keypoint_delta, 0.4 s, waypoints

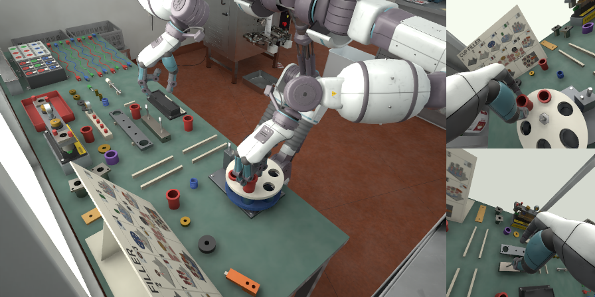R -186 484 814, 0 100 0, -95 0 -32, 27, tips 21 25 153, 22 92 155, 9 54 93. L 93 579 539, 1 100 0, 78 0 63, 19, tips 22 -30 153, 23 -84 154, 9 -56 79. Base. Camera 710, 2 67 75, 100 -3 0

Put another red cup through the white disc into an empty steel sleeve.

R500500499495501500504501503t500500500i500499500m500500500 L499509499488499492512499511t502484497i502516496m500501500 B500500500
